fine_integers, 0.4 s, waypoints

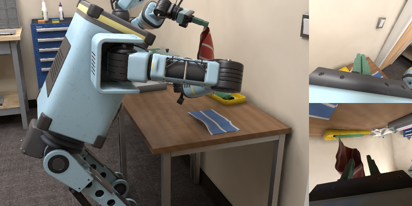R 463 75 932, 60 77 -21, -79 61 0, 37. L 533 120 1173, 77 -55 -31, -60 -79 -8, 2. Base. Camera -175 -1351 1381, 28 90 -34, 95 -31 -1
46276,7528,93180,-8036,16480,6499,3722,53298,11960,117273,21714,-8054,16278,156,0,0,0

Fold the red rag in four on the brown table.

49111,11233,92593,-8009,16484,6458,3722,53289,11946,117264,21705,-8043,16272,168,-6,-3,0
